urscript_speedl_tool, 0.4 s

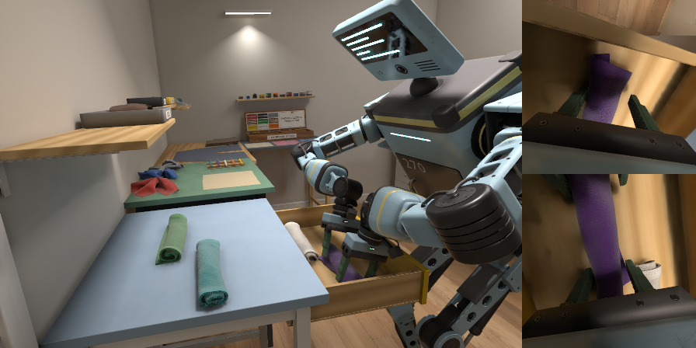R 205 491 851, -26 91 -33, -93 -33 -18, 58. L 223 491 716, -32 95 -3, -93 -32 -18, 72. Base. Camera 1162, -1 25 97, 100 5 0

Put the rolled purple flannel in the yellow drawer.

speedl(in_tool([0.005, 0.004, -0.020, 0.09, 0.00, 0.02]), a=5) # right
rq_move(102) # right
speedl(in_tool([-0.001, 0.003, -0.022, 0.10, 0.00, 0.00]), a=5) # left
rq_move(75) # left
set_base([0.000, 0.000, 0.000])
